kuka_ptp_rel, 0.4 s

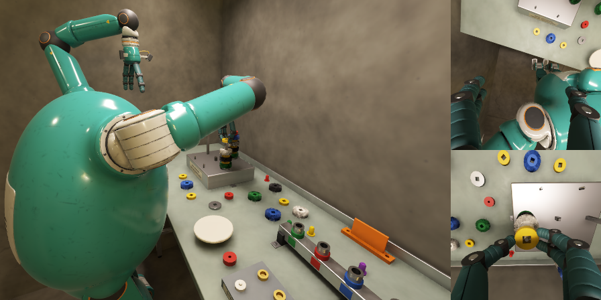R joints 112 25 -80 66 105 -90 -14, 498 47 217, 1 1 -100, 20 98 1, 31, tips 0 -24 144, 12 24 146, -12 23 146. L joints 36 137 20 119 -25 102 -45, 190 266 427, 0 0 -100, 0 -100 0, 126, tips 0 75 145, 12 -74 147, -12 -74 147. Torso joints 481. Base. Camera -141 -648 489, 64 70 -33, 75 -66 3

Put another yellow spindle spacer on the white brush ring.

R: PTP_REL {A1 -1.54, A2 -0.10, A3 -2.61, A4 1.58, A5 -0.35, A6 3.47, A7 0.56}
R: GRIP(15.9)
L: PTP_REL {A1 -0.03, A2 0.05, A3 0.03, A4 -0.04, A5 0.01, A6 -0.01, A7 -0.03}
